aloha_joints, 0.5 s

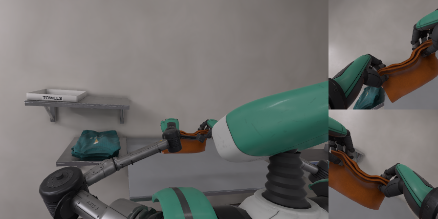R joints 94 50 -67 124 19 -64 73, 606 -71 1094, 72 21 -67, 67 8 74, 6, tips 18 37 124, 24 58 126, 5 59 126, -13 52 122, -28 53 109. L joints 94 51 -67 126 17 -65 75, 599 75 1096, 73 -20 -65, -65 7 -76, 5, tips 18 -39 123, 24 -59 126, 4 -60 126, -13 -53 122, -27 -54 109. Torso joints 162. Base. Camera -156 306 1354, 96 -23 -19, -21 -97 9
[1.649, 0.896, -1.174, 2.207, 0.290, -1.138, 1.308, 0.05, 0.018, -0.039, 0.123, 0.024, -0.059, 0.126, 0.004, -0.060, 0.126, -0.013, -0.053, 0.122, -0.027, -0.054, 0.109, 1.645, 0.875, -1.162, 2.172, 0.325, -1.119, 1.283, 0.06, 0.018, 0.037, 0.124, 0.024, 0.058, 0.126, 0.005, 0.059, 0.126, -0.013, 0.052, 0.122, -0.028, 0.053, 0.109, 0.162, 0.000, 0.000, 0.000]

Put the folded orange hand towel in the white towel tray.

[1.691, 0.896, -1.187, 2.198, 0.322, -1.139, 1.308, 0.00, 0.019, -0.068, 0.109, 0.020, -0.039, 0.117, 0.005, -0.050, 0.121, -0.013, -0.052, 0.121, -0.027, -0.054, 0.109, 1.663, 0.867, -1.150, 2.160, 0.362, -1.127, 1.264, 0.00, 0.019, 0.069, 0.108, 0.020, 0.039, 0.117, 0.005, 0.048, 0.120, -0.012, 0.052, 0.122, -0.028, 0.054, 0.109, 0.162, 0.000, 0.000, 0.000]
